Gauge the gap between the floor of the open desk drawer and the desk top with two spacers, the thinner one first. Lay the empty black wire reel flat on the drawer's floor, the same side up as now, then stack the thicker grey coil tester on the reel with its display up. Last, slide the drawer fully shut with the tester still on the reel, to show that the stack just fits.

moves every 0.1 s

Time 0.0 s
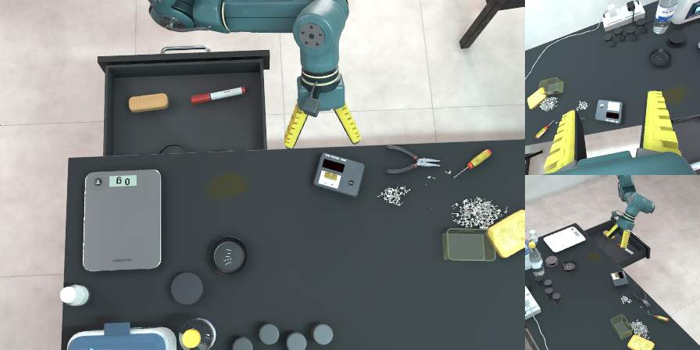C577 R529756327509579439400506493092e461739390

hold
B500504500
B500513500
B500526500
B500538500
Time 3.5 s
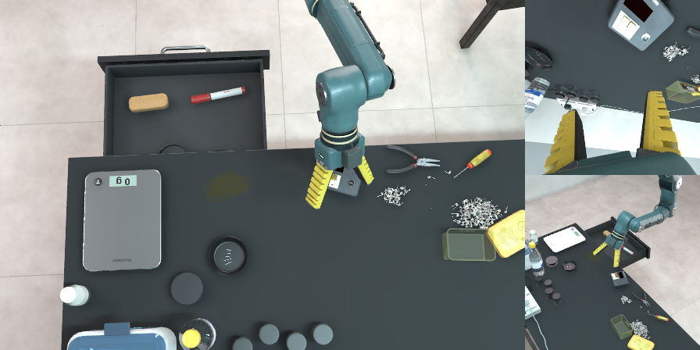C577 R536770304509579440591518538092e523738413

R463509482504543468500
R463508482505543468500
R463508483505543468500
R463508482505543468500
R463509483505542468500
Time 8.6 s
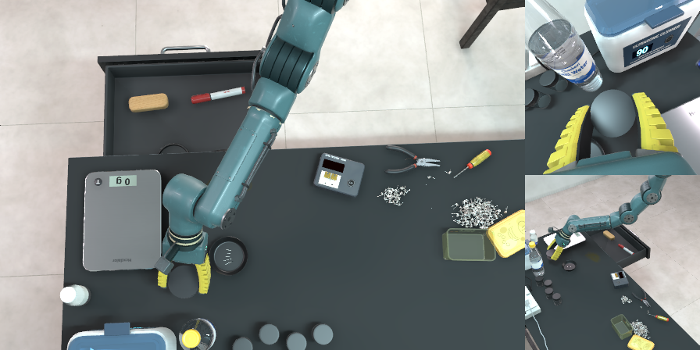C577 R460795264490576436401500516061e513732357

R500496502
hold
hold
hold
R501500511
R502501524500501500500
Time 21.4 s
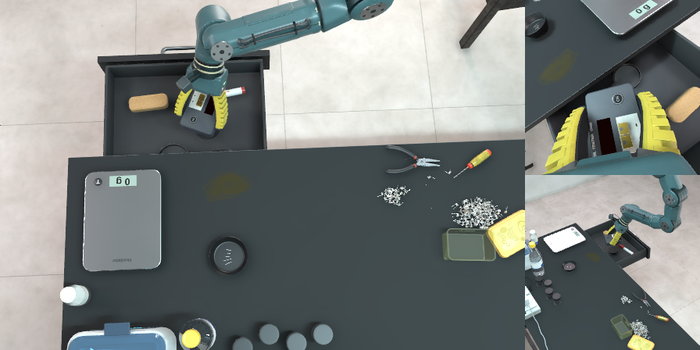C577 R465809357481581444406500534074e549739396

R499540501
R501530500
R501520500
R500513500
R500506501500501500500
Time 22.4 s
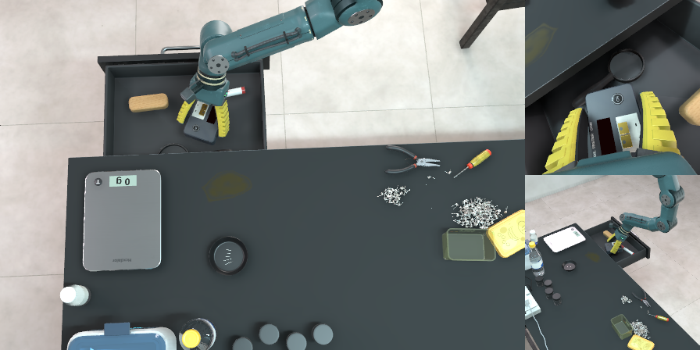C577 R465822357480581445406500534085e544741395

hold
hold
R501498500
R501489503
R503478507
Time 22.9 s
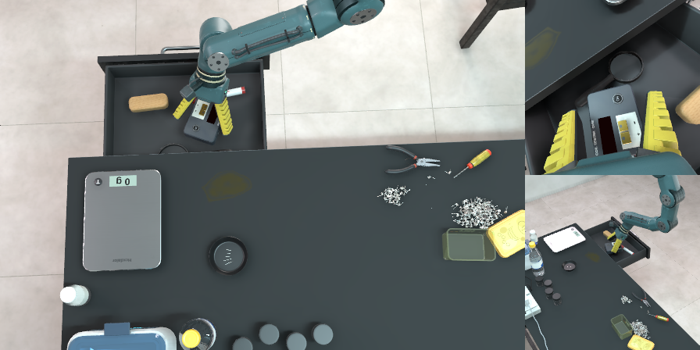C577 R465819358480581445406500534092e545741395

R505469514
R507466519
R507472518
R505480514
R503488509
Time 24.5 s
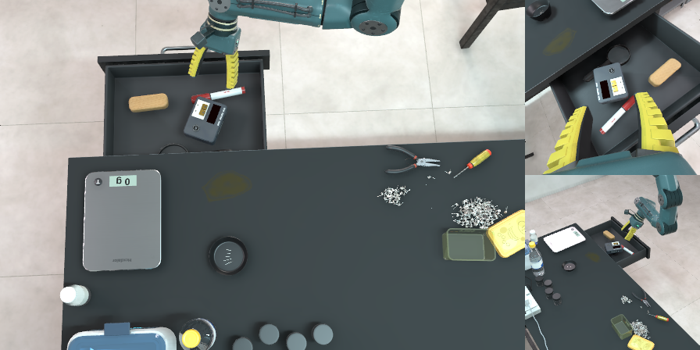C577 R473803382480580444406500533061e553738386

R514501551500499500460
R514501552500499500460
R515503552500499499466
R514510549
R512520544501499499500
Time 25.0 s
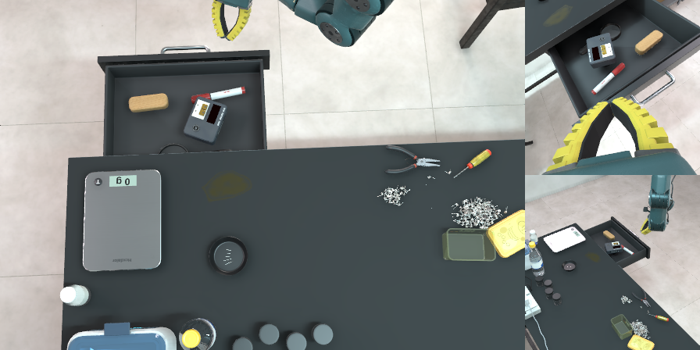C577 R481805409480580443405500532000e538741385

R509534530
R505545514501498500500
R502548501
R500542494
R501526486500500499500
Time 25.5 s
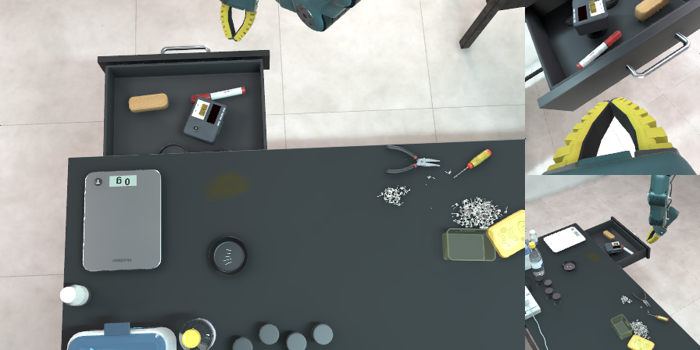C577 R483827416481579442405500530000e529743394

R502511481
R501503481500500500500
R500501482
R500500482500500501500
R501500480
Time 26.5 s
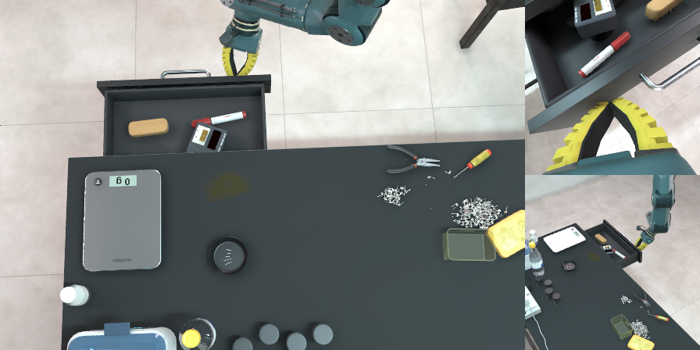C577 R484830390481578441405499530000e544742384

R502500455497500500500
R502500456497500500500
R502500457497500501500
R502500456497501501500
R502500456497501500500
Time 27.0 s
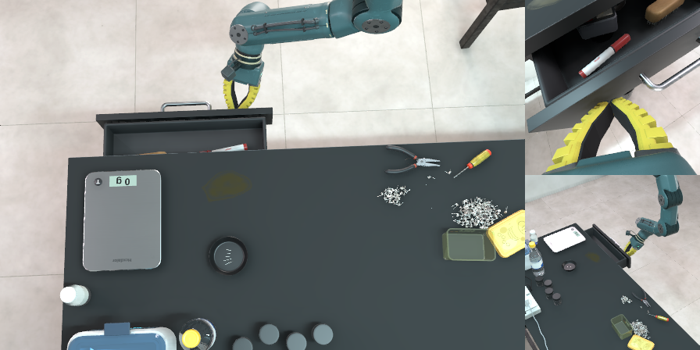C577 R485830369480576439405499530000e555739390

R502500457497500500500
R502500457497500501500
R502501458497500501500
R501500460497500500500
R501500468
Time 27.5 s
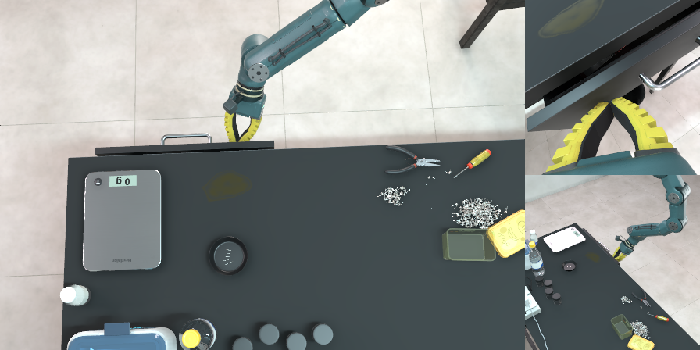C577 R486830349479574436405500531000e554738404

R501500475
R501500481
R500500483
R500500484
R500500485
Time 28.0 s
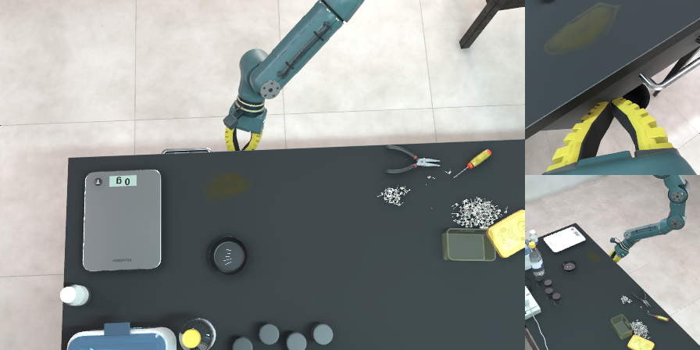C577 R487830341479574436405500531000e549739407

R500500489
hold
hold
hold
R500499502499500500540
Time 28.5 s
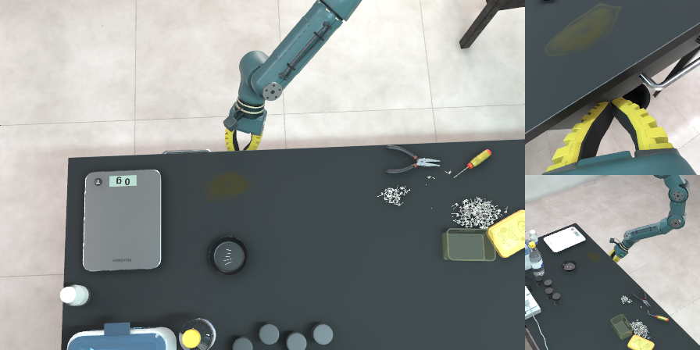C577 R487830340479574436405500531000e548739407

R499497516499500500540
R498493534500500500540
R499487544500500500540
R499478540500500501540
R498473535500500501540
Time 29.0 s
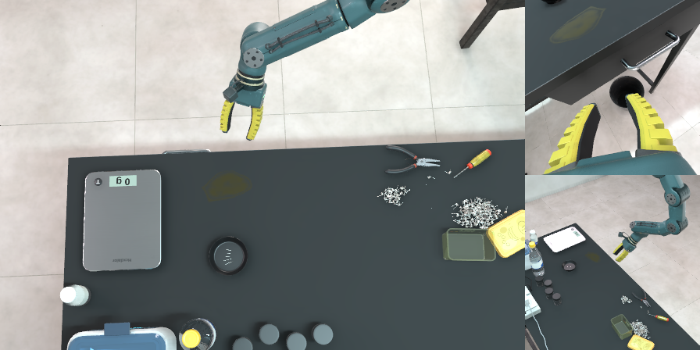C577 R486824357479573435405500531053e560737397

R498477527500500500539
R499484518
R499492509
hold
hold
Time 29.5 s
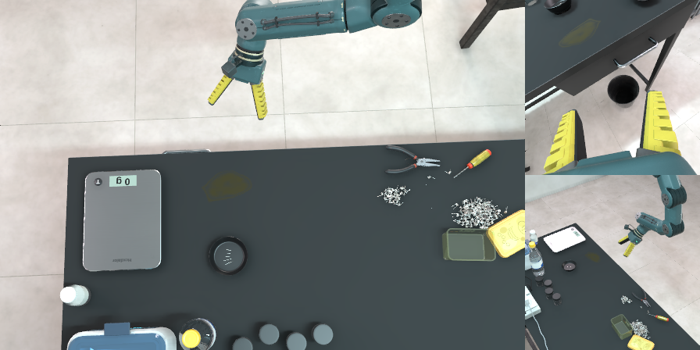C577 R486816365479573435405500531092e562735390

hold
hold
R499500500
hold
hold
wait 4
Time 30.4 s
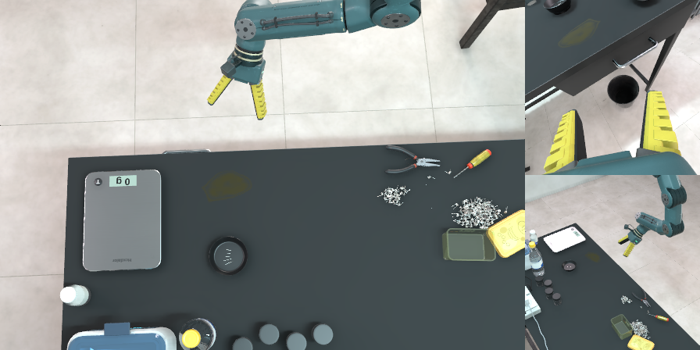C577 R485816365479573435405500531092e562735390

hold
hold
hold
hold
hold
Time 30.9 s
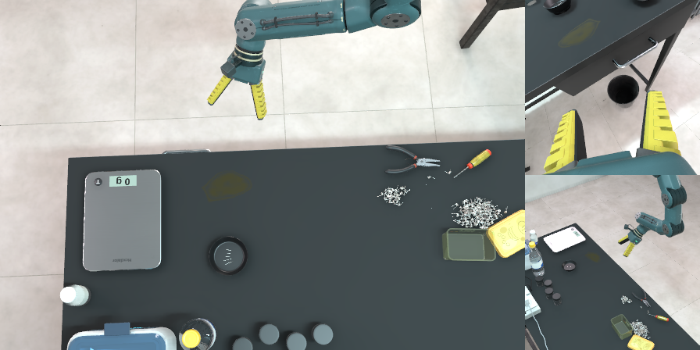C577 R485816365479573435405500531092e562735390

hold
hold
hold
hold
hold
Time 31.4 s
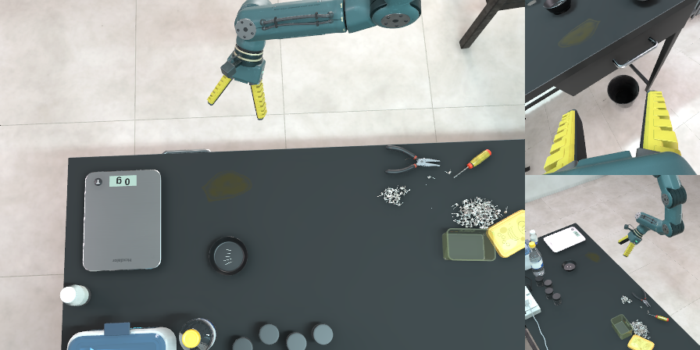C577 R485816365479573435405500531092e562735390

done
